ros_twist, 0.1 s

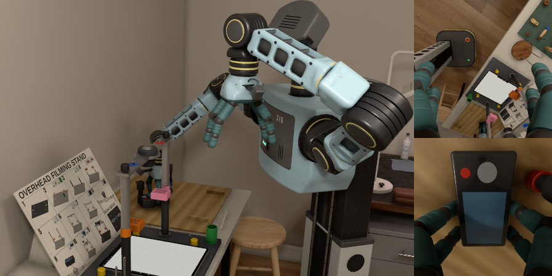R 319 -549 41, 1 0 -100, 23 -97 0, 50, tips 19 -32 130, 19 34 131, -19 34 131, -19 -33 131. L 312 234 513, 0 0 -100, 100 0 0, 112, tips 19 66 131, 19 -66 131, -19 -66 131, -19 66 131. Base. Camera 683 1182 820, -29 -91 -29, -96 29 4

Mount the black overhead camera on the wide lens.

right_twist: {linear: {x: 0.001, y: -0.002, z: 0.087}, angular: {x: 0.00, y: 0.02, z: -0.08}}
right_gripper: {position: 0.035}
right_thumb: {thumb_x: 0.000, thumb_y: 0.000, thumb_z: 0.000}
right_index: {index_x: 0.000, index_y: 0.000, index_z: 0.000}
right_middle: {middle_x: 0.000, middle_y: 0.000, middle_z: 0.000}
right_ring: {ring_x: 0.000, ring_y: 0.000, ring_z: 0.000}
left_twist: {linear: {x: 0.000, y: 0.000, z: 0.000}, angular: {x: 0.00, y: 0.00, z: 0.00}}
left_gripper: {position: 0.112}
left_thumb: {thumb_x: 0.000, thumb_y: 0.000, thumb_z: 0.000}
left_index: {index_x: 0.000, index_y: 0.000, index_z: 0.000}
left_middle: {middle_x: 0.000, middle_y: 0.000, middle_z: 0.000}
left_ring: {ring_x: 0.000, ring_y: 0.000, ring_z: 0.000}
cmd_vel: {linear: {x: 0.000, y: 0.000}, angular: {z: 0.00}}
